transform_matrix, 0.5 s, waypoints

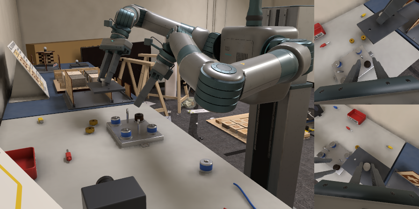R 643 -124 153, 43 26 -87, 51 -86 0, 29. L 549 13 94, 49 -23 -84, -43 -90 0, 45. Base. Camera 842 933 371, -35 -89 -29, -93 37 -1
right matrix: 0.745 0.510 0.429 0.643 0.440 -0.860 0.259 -0.124 0.501 -0.005 -0.865 0.153; gripper: 0.029
left matrix: 0.757 -0.434 0.489 0.549 -0.367 -0.901 -0.233 0.013 0.541 -0.003 -0.841 0.094; gripper: 0.045
base: 0.000 0.000 0.000

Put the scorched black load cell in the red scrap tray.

right matrix: 0.744 0.510 0.431 0.643 0.439 -0.860 0.260 -0.124 0.503 -0.004 -0.864 0.154; gripper: 0.000
left matrix: 0.757 -0.434 0.489 0.548 -0.367 -0.901 -0.232 0.013 0.541 -0.003 -0.841 0.039
